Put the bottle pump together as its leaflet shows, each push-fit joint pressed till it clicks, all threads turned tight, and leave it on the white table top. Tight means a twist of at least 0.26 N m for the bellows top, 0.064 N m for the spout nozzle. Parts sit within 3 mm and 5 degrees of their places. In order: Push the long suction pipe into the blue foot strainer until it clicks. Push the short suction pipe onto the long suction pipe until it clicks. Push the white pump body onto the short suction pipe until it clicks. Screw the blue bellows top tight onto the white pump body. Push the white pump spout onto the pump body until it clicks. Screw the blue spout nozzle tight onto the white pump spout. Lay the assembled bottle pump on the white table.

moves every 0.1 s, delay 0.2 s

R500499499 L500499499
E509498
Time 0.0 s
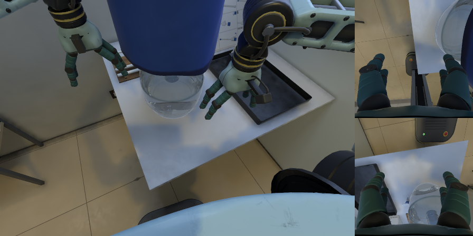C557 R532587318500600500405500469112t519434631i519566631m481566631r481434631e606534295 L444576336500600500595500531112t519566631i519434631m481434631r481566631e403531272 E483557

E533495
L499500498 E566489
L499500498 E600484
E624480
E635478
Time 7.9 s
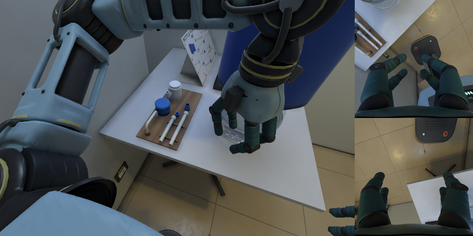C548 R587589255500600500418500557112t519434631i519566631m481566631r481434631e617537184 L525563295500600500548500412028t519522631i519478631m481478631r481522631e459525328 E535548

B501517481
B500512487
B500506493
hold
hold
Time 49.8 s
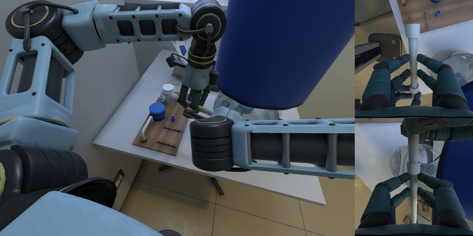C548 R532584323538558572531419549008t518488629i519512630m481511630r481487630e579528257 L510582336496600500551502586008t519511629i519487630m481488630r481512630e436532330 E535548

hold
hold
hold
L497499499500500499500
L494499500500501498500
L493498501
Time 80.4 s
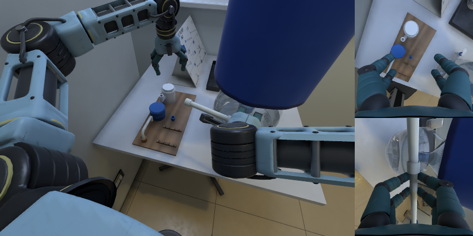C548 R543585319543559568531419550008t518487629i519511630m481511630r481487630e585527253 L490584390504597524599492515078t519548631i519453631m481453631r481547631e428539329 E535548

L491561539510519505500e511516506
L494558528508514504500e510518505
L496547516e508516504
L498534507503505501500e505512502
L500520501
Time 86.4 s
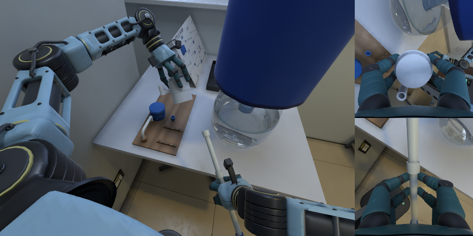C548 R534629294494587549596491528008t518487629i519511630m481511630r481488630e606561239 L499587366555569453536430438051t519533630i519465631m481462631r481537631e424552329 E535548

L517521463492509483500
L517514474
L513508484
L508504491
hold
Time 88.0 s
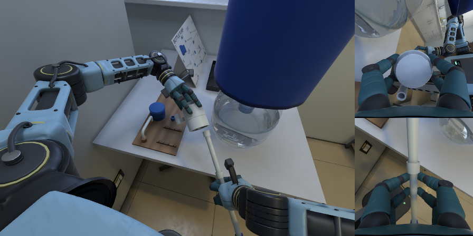C548 R534630294494587549596492527008t518487629i519511630m481511630r481488630e606561239 L512598347560539430495414448051t519533630i519465631m481462631r481537631e427561330 E535548

L506499497
L504500496
L503502494
L502503492
L502503491
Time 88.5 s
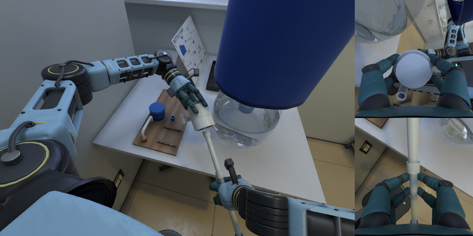C548 R534630293494587549596492527008t518487629i519511630m481511630r481488630e606561239 L516598347560539430495415448051t519533630i519465631m481462631r481537631e430561331 E535548

L502503491
L502504491
L502504492
L502502493
hold
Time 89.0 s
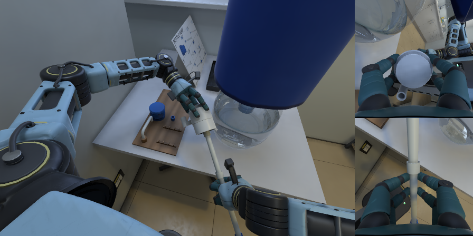C548 R534630294493587549596492527008t518487629i519511630m481511630r481487630e606561239 L517599344560539430495415448051t519533630i519465631m481462631r481537631e429562330 E535548

hold
hold
L501501496
L502503493
L502504491
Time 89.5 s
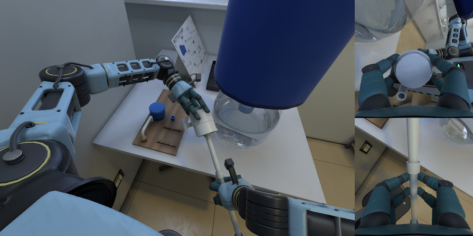C548 R534630294493587549596492527008t518487629i519511630m481511630r481487630e606561239 L517600342560539430495415448051t519533630i519465631m481462631r481537631e429562330 E535548

L502504491
L503503491
L503503491
L503503492
hold
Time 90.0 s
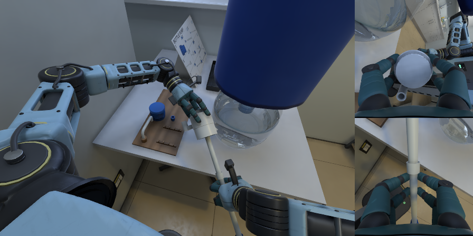C548 R534630293494587548596492527008t518487629i519511630m481511630r481488630e606561238 L518602341560539431495415448051t519533630i519465631m481462631r481537631e428563330 E535548

hold
hold
L503503491
L504504489
hold
hold
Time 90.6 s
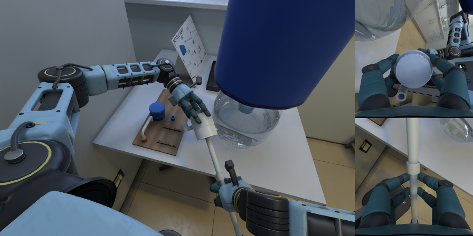C548 R534630292494587548596492527008t518487629i519511630m481511630r481488630e606561238 L518602340560540431495415447051t519533630i519465631m481462631r481537631e428563330 E535548

L503503491
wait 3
L504504491
L504504490
hold
R498495504501500500500 L504504490
hold
R498495505
hold
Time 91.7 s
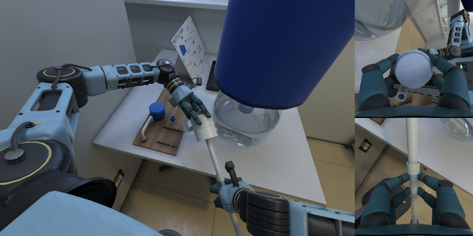C548 R535631292494588548596492528008t517487629i519511630m481511630r481488630e606562238 L518602339560540431495415447051t519533630i519465631m481462631r481537631e427563330 E535548

hold
L503501495
L501499499
L500497502
L500496503
L500495504
L500495504
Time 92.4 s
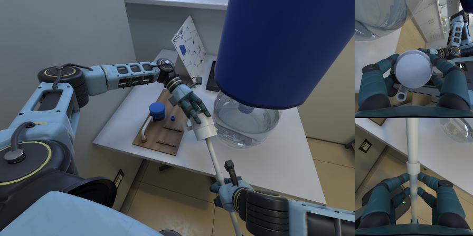C548 R534630293494587548596492528008t518487629i519511630m481511630r481488630e606561238 L518602340560540431495415447051t519533630i519465631m481462631r481537631e428563330 E535548

hold
hold
hold
L499497500
hold
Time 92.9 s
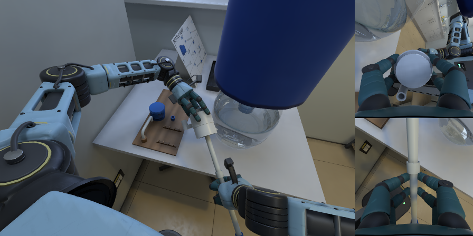C548 R534629294494587549596492528008t518487629i519511630m481511630r481488630e606561239 L518601342560540430495415448051t519533630i519465631m481462631r481537631e429563330 E535548

hold
R500498496t500516493i500476487m500476487r500525487 L500499499
R500497495501500500500t500501500i500501500m500499500r500499500 L500499498
R500497496t500498500i500502500m500502500r500498500
R500497498t500496500i500503500m500503500r500496500
R498496502t500489500i500510500m500512500r500489500
R497493507t500475501i500526500m500527499r500476500 L501499499
R495491512t500467501i500540498m500542497r500467500
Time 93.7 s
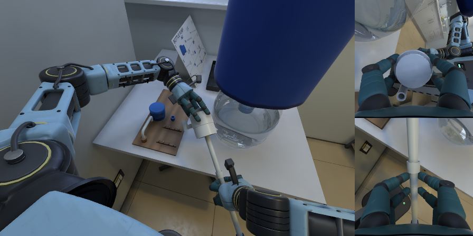C548 R534629293494587549596491528014t518485630i519515630m481515631r481485631e606561239 L518601341560540430495415448051t519533630i519465631m481462631r481537631e428563330 E535548

R495490514t501476501i500528500m500528499r500474500
R495490515500500501500i500515500m500513500
R495490514i500503501
R495490515
R495490514500499501500i500499500
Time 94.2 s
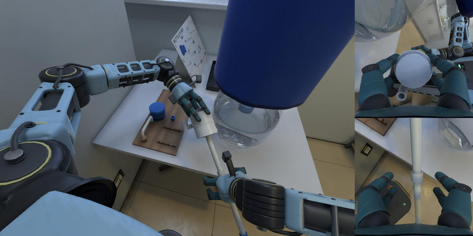C548 R532626298494587549596491527083t519451631i519550631m481551630r481452631e604559241 L518601341560539430495415448051t519533630i519465631m481462631r481537631e428563330 E535548

R495490515
R495489514500499501500
R495490515
R495490515500499501500
R495490515
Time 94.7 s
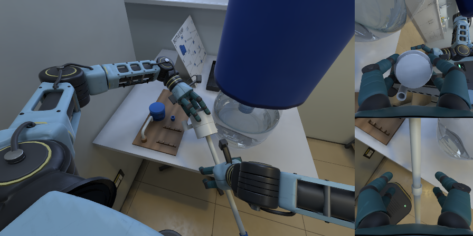C548 R530622304492587549596493528083t519450632i519550631m481550631r481450631e602558244 L518601341560539431495415448051t519533630i519465631m481462631r481537631e428563330 E535548

R495490515500499502500
R495490514
R495489514
R495489514
R495490514500499501500
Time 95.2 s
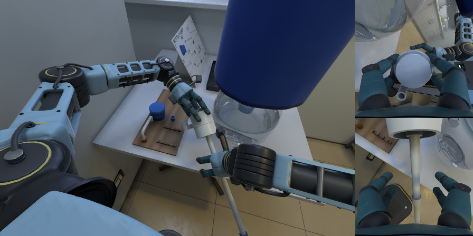C548 R528618310490587548595494529083t519450632i519550631m481550631r481450631e599556247 L518601341560539431495415448051t519533630i519465631m481462631r481537631e428563330 E535548

R495490514
R495490515
R495490514501500501500
R495489515
R494486520500500501500
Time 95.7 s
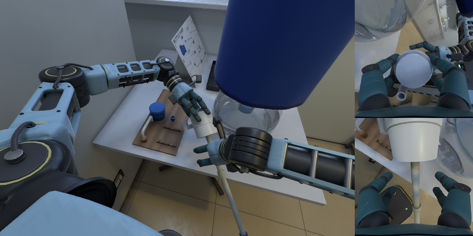C548 R526614316489587548595496530083t519450632i519550631m481550631r481450631e596555250 L518601341560539431495415448051t519533630i519465631m481462631r481537631e428563330 E535548

R491483525
R490482528
R490482527
R492485522
R494488517
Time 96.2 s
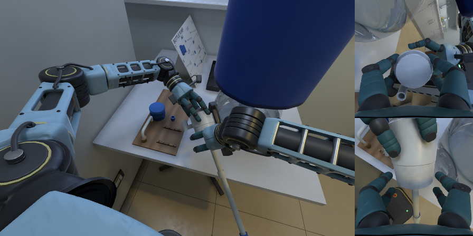C548 R523609325488587547595497530083t519450632i519550631m481550631r481450631e591553254 L518601341560539431495415448051t519533630i519465631m481462631r481537631e428563330 E535548

R496492510 L500499498
R499495505
hold
hold
R500499499
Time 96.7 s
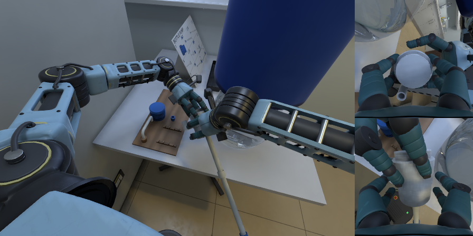C548 R521605332488587547595497530083t519450632i519550631m481550631r481450631e586551258 L518601341560539431495415448051t519533630i519465631m481462631r481537631e428563330 E535548

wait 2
R501500499501498499500t500504500i500495500m500495500r500505500
R501500499501496498500
Ri500495500m500495500r500505500
R501499499t500504500i500495500m500495500r500505500
Ri500495500m500495500r500505500
Rt500504500i500495500m500495500r500505500
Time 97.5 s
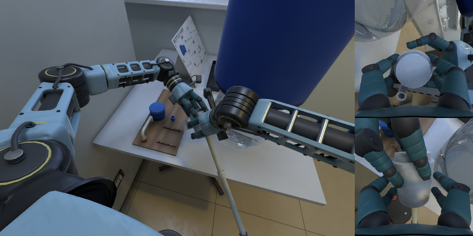C548 R521605333488587548594495533076t519454632i519546631m481546631r481454631e586551258 L518601341560539431495415448051t519533630i519465631m481462631r481537631e428563330 E535548

R500499499t500504500i500495500m500495500r500505500
Rt500499500i500499500m500495500r500501500
Rm500499500r500499500
Rt500513499i500479498m500480498r500521498
R500499499t500529495i500459489m500460489r500542489
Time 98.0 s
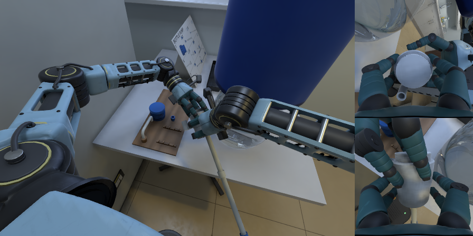C548 R521605333488587548594495534069t519456631i519542631m481540631r481458631e586551258 L518601341560539431495415448051t519533630i519465631m481462631r481537631e428563330 E535548

Rt500539489i500446477m500447477r500555477
Rt500537489
Rt500536490
Rm500447476
hold
Lt499483496i500528492m500530493r500471493
Lt500500501i500499500m500499500r500500501
Lt500502500i500498500m500498500r500502500
Lt500504500i500496500m500496500r500504500
Lt500511500i500491500m500491500r500510500
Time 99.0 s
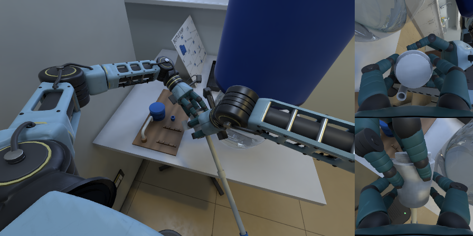C548 R521605333488587548594495534063t519460631i519539631m481538631r481461631e586551258 L518601341560539431495415448053t519534630i519464631m481461631r481538631e428563330 E535548

Lt499516500i500486500m500487500r500513500
Lt499512500i500489500m500493500r500508500
L500499499t499505500i500495500m500498500r500503500
Lm500502500
hold
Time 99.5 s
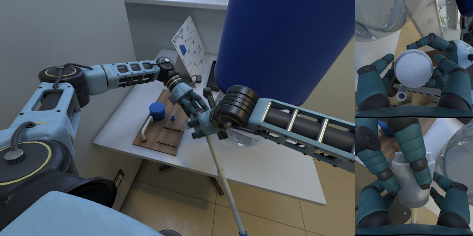C548 R521605333488587548594495534063t519460631i519539631m481538631r481461631e586551258 L518601341560539430495415448082t519549631i519451631m481449631r481550631e428563330 E535548

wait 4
L497497502
L491493509
L484489518500499502500
L478486527500498505500
L474486537501495514500
L472489546502489527500e513481507
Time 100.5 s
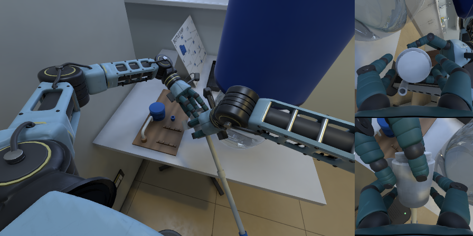C548 R521605333488587548594495534063t519460631i519539631m481538631r481461631e586551258 L515599344560539431496415448083t518550631i519450631m481451631r481550631e428562330 E535548

L471493552504483538500e517475508
L470497553505477545500
L467501551507472548500
L465505547510468548500
L462508542512465545500
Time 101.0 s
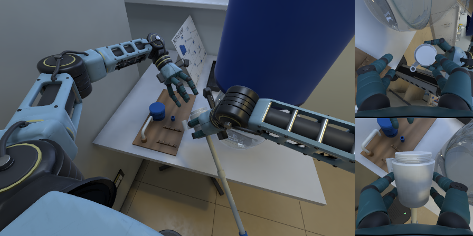C548 R521605333488587548594495533063t519460631i519539631m481538631r481461631e586551258 L504597362552561440533421449083t518550631i519450631m481451631r481550631e432555332 E535548

L460511537515462543500
L457515532518460539500
L454519526520458536500
L457524520521461530500
L463530514519467524500
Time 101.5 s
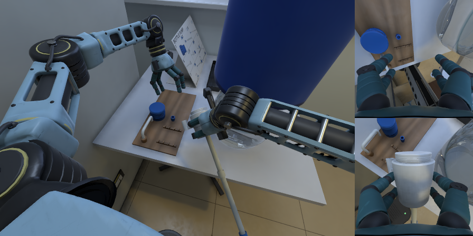C548 R521605333488587548594495534063t519460631i519539631m481538631r481461631e586551258 L488601380526592471590466472083t518550631i519450631m481451631r481550631e432548332 E535548

L474532509515477516500
L486529504509487509500
L494521501
L498513499
hold
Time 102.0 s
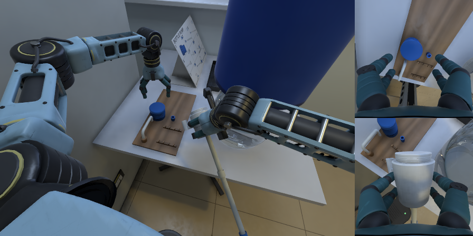C548 R521605333488587548594495534063t519460631i519539631m481538631r481461631e586551258 L475613387501600498600499509083t518550631i519450631m481451631r481550631e425548329 E535548

hold
hold
hold
L500513499e504499501
L499526499e506505503
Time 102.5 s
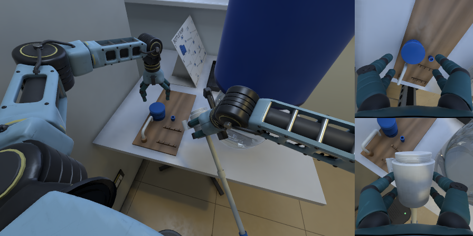C548 R521605333488587548594495534063t519460631i519539631m481538631r481461631e586551258 L474617387500600500599500511083t518550631i519450631m481451631r481550631e425549329 E535548

L499538498501499500500e507510504
L499541498e508512504
L499536498
L499528498
L499517498
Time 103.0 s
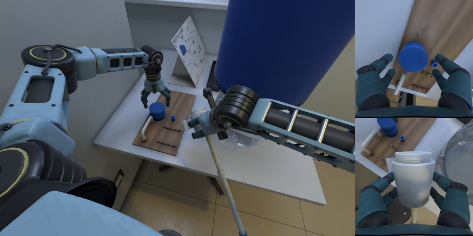C548 R521605333488587548594495534063t519460631i519539631m481538631r481461631e586551258 L474628387500600500599500511083t518550631i519450631m481451631r481550631e426551330 E535548

L500509498
hold
hold
hold
hold
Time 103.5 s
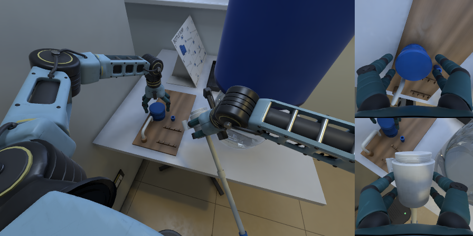C548 R521605333488587548594495534063t519460631i519539631m481538631r481461631e586551258 L473635387500600500599500511083t518550631i519450631m481451631r481550631e428553330 E535548

L500499499t500494501i500505500m500505500r500496500
L501499499
L501499499499500501500i500505500m500505500
Lt500496500i500505500m500505500r500496500
Lt500496500i500505500m500505500r500496500
L500499499500500500500i500505500m500505500r500496500
Lt500496500i500505500m500505500r500496500
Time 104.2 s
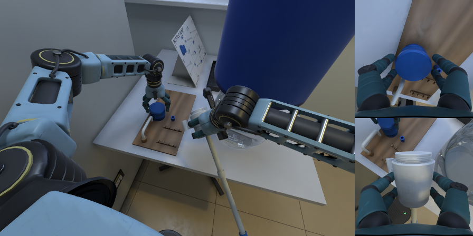C548 R521605333488587548594495534063t519460631i519539631m481538631r481461631e586551258 L474635387500600500599500511072t518544632i519456631m481456631r481546631e428553331 E535548

Lt500496500i500505500m500505500r500496500
Lt500501500i500505500m500500501r500496500
Lt500495499i500510499m500510499r500491499
Lt500480496i500530493m500531493r500470494
L500497498t500466490i500547482m500549481r500452483
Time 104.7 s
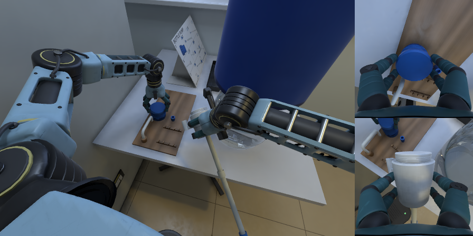C548 R521605333488587548594495534063t519460631i519539631m481538631r481461631e586551258 L474635387500600499599500511064t518541632i519461631m481460631r481542631e429553331 E535548

L500491498t500464489i500552477m500553477r500447479
L500483498m500552476
L500475499
R499498497 L502468499499497499500
R493493492501499499500 L508463499496487498500
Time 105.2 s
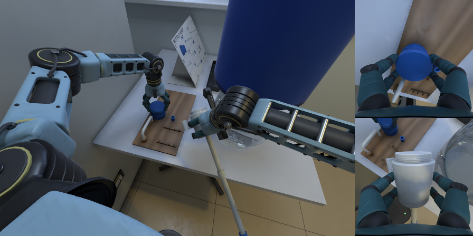C548 R521605333488587548594495534063t519460631i519539631m481538631r481461631e586551258 L474632387500600500599500511058t519537630i519463631m481462631r481539631e428553330 E535548

R486485486503498498500 L516460500491474496500
R477475477505497496500 L524458500486461495500
R474467470507496494500 L530456499481451495500
R481461466509495493500 L532454494477446497500
R495458467510494492500 L532453489475444499500
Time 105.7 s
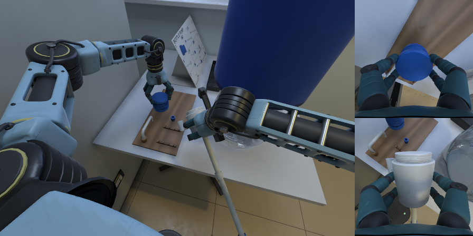C548 R516600329489586551593491535063t519460631i519539631m481538631r481461631e586549258 L479617387506599490592499540058t519537630i519463631m481462631r481539631e429549331 E535548

R517463475510495492500 L531452484473444502500
R534469484508495493500 L529451480471445504500
R537479492505497495500 L527449474468446507500e517488502
R531487496503498497500 L524448469466448510500
R519493498 L522447463464450513500
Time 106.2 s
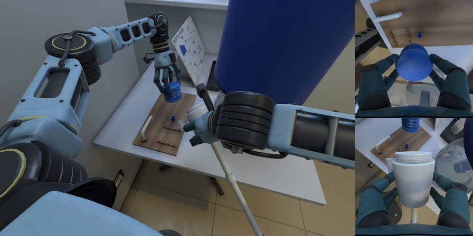C548 R519586319493579561589477540063t519460631i519539631m481538631r481461631e590540254 L491598382523591466538523589058t519537630i519463631m481462631r481539631e440546334 E535548

R510496499 L519447458462452515500
R504498499500500499500 L517446453461455517500
L515446448460458519500
L514447445460462520500
L514452444462467520500
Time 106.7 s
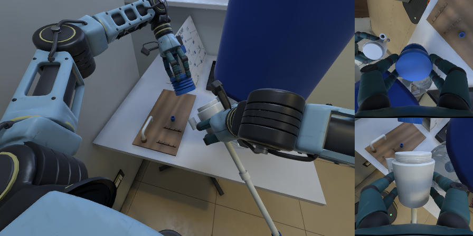C548 R525583319494578562588475540063t519460631i519539631m481538631r481461631e596539248 L500577367538575446471566570058t519537630i519463631m481462631r481539631e438541333 E535548

L515469449470476516500
L515487456479485511500
L514500467488492505500e489501496
L511506477
L506506487
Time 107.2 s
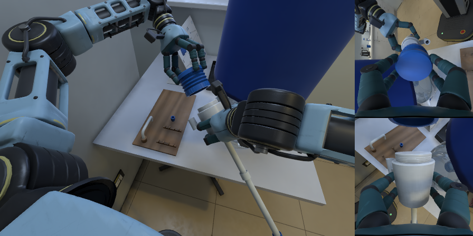C548 R525583319494578562588474540063t519460631i519539631m481538631r481461631e596539249 L507563347546559433437574521058t519537630i519463631m481462631r481539631e429539329 E535548

L503504492
hold
hold
hold
hold
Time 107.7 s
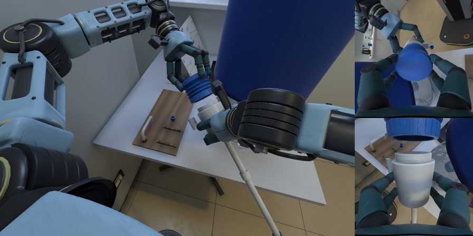C548 R525583319494578562588474540063t519460631i519539631m481538631r481461631e596539249 L509565343547556432436575517058t519537630i519463631m481462631r481539631e426539329 E535548

L503503494
L505506490499500500500
L507507488
L506507488i501552476m501552476r501449479
L506506489
L505505491501502498500
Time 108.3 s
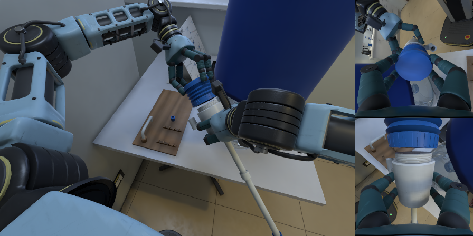C548 R525583319494578562588474540063t519460631i519539631m481538631r481461631e596539249 L511567341547556432436575517058t519537630i519463631m481462631r481539631e426540329 E535548

L503503493507509489500
L502502496515518479500
L501501496523528466500
L501500497529536458500i501552476m501552476r501449479
L501500497533540452500i501552476m501552476r501449478
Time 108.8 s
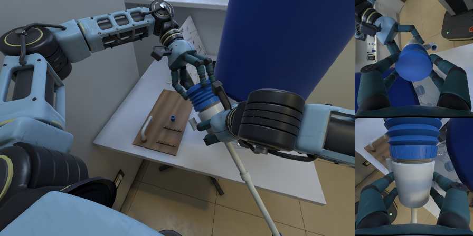C548 R525584319494578562588475540063t519460631i519539631m481538631r481461631e596539249 L512568339548556432449580530058t519537630i519463631m481462631r481539631e425541329 E535548

L501500497535542449500i501552476m501552476r501449478e504506503
L501500497536543448500i501552476m501552476r501449479
L501500497536543448500i501552476m501552476r501449479
L501500497536543448500i501552476m501552476r501449479
L501500497536543448500i501552476m501552476r501449479
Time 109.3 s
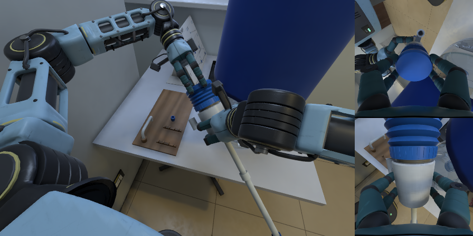C548 R525584319494578562588475540063t519460631i519539631m481538631r481461631e596539248 L512568339547556432530563572058t519537630i519463631m481462631r481539631e426544329 E535548

L500500497536543448500i501552476m501552476r501449479
L500500497536543448500i501552476m501552476r502449479
L500500497536543448500i501552476m501552476r502449479e501507501
L501500497536543448500i502552476m502552476r502449479
L501499497536543448500t499466490i502552476m502552476r502449479
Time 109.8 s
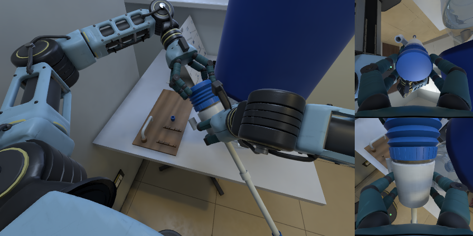C548 R525583319494578562588474540063t519460631i519539631m481538631r481461631e596539248 L512568339547556432587484547058t519537630i519463631m481462631r481539631e426548330 E535548

L501500497536543448500i502552476m502552476r502449479
L501500497536543448500i502552476m502552476r502449479
L501500497535543448500i502552476m502552476r502449479e501508500
L500500497535543448500i502552476m502552476r502449479
L500500497535543448500i502552476m502552476r502449479
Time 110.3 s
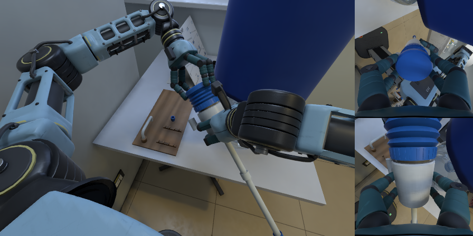C548 R525584319494578562588474541063t519460631i519539631m481538631r481461631e596539248 L512569339547557433557422474058t519537630i519463631m481462631r481539631e426551330 E535548

L501500497535543447500i502552476m502552476r502449479
L501500498535543448500i502552476m502552476r502449479e502506501
L501500498532539453500i502552476m502552476r502449479
L501500498527533460500i502552476m502552476r502449479
Rt500535492i501447476r501552478 L501500497517522474500i502552476m502552475r502449478
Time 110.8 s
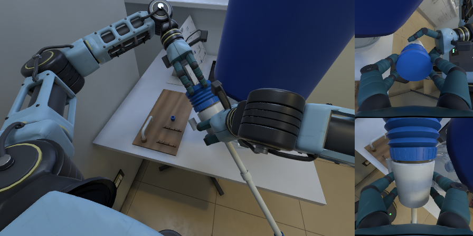C548 R525583319494578562587474541063t519460631i519539631m481538631r481461631e596538249 L512569339548557433471438427058t519537630i519463631m481462631r481539631e426554330 E535548

L500500497509512486500i502552476m502552475r502449478
Li502552476m502552476r502449478
Li502552476m502552476r502449478
Li502552476m502552476r502449478
Li502552476m502552476r502449478
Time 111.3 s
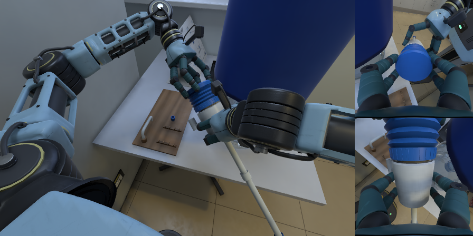C548 R525583319494578562588474541063t519460631i519539631m481538631r481461631e596538249 L512569339548557433439466428058t519537630i519463631m481462631r481539631e426555330 E535548

Lt499482497i501529493m501529493r501472494
L500499498499500501500t500501500i500501500m500501500r500501500
L500499498499499502500t500502500i500498500m500498500r500502500
Lt500504500i500496500m500496500r500504500
L500499498495495507500t500508500i500492500m500492500r500508500
L500499498489488515500t500509500i500492500m500492500r500508500
L500499498482478526500t500505500i500495500m500495500r500504500
L500499498475470536500m500499500
